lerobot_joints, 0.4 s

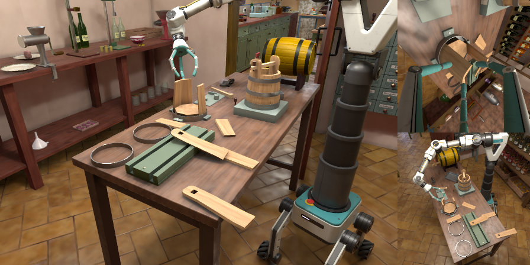R joints 49 92 -76 64 155 -75 -109, 378 -628 158, 37 65 -66, 33 57 75, 69, tips 0 -41 200, 36 20 200, -35 20 200. Torso joints 455. Base. Camera 1208 361 517, -61 -66 -45, -73 68 0
{"j1.pos": 49.0, "j2.pos": 91.8, "j3.pos": -75.8, "j4.pos": 63.7, "j5.pos": 154.6, "j6.pos": -75.2, "j7.pos": -108.8, "grip.pos": 40, "thumb_x.pos": 0.0, "thumb_y.pos": -41.3, "thumb_z.pos": 199.6, "index_x.pos": 35.7, "index_y.pos": 20.4, "index_z.pos": 199.9, "middle_x.pos": -35.5, "middle_y.pos": 20.4, "middle_z.pos": 199.8, "t1.pos": 455.4, "forward.pos": 0.0, "left.pos": 0.0, "turn_left.pos": 0.0}

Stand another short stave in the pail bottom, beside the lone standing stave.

{"j1.pos": 48.3, "j2.pos": 102.6, "j3.pos": -65.8, "j4.pos": 93.7, "j5.pos": 131.5, "j6.pos": -63.4, "j7.pos": -80.3, "grip.pos": 42, "thumb_x.pos": 0.0, "thumb_y.pos": -43.4, "thumb_z.pos": 200.2, "index_x.pos": 37.3, "index_y.pos": 21.2, "index_z.pos": 199.9, "middle_x.pos": -37.0, "middle_y.pos": 21.2, "middle_z.pos": 199.8, "t1.pos": 455.5, "forward.pos": 0.1, "left.pos": 0.0, "turn_left.pos": 0.0}
